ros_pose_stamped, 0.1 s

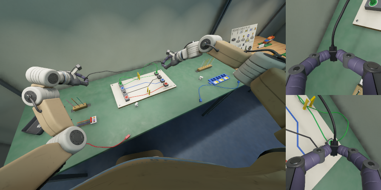R 668 -267 972, 63 36 -69, 77 -42 49, 6, tips 0 -10 146, 0 12 146. L 588 260 975, 71 -15 -69, -61 -63 -48, 6, tips 0 12 145, 0 -11 146. Base. Camera 96 -14 1369, 61 -11 -78, -17 -99 0
right_pose: {position: {x: 0.6680, y: -0.2669, z: 0.9719}, orientation: {x: 0.746, y: 0.536, z: 0.392, w: 0.043}}
right_gripper: {position: 0.0062}
right_thumb: {thumb_x: 0.0000, thumb_y: -0.0104, thumb_z: 0.1456}
right_index: {index_x: 0.0000, index_y: 0.0124, index_z: 0.1457}
left_pose: {position: {x: 0.5884, y: 0.2596, z: 0.9753}, orientation: {x: -0.819, y: 0.420, z: -0.379, w: 0.102}}
left_gripper: {position: 0.0063}
left_thumb: {thumb_x: 0.0000, thumb_y: 0.0116, thumb_z: 0.1452}
left_index: {index_x: 0.0000, index_y: -0.0113, index_z: 0.1459}
base: {forward: 0.0000, left: 0.0000, turn_left: 0.000}

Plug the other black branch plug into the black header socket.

right_pose: {position: {x: 0.6690, y: -0.2673, z: 0.9710}, orientation: {x: 0.746, y: 0.536, z: 0.392, w: 0.043}}
right_gripper: {position: 0.0000}
right_thumb: {thumb_x: 0.0000, thumb_y: 0.0109, thumb_z: 0.1344}
right_index: {index_x: 0.0000, index_y: -0.0242, index_z: 0.1219}
left_pose: {position: {x: 0.5895, y: 0.2592, z: 0.9747}, orientation: {x: -0.819, y: 0.419, z: -0.378, w: 0.102}}
left_gripper: {position: 0.0000}
left_thumb: {thumb_x: 0.0000, thumb_y: -0.0115, thumb_z: 0.1329}
left_index: {index_x: 0.0000, index_y: 0.0228, index_z: 0.1246}
base: {forward: 0.0007, left: -0.0624, turn_left: 0.061}
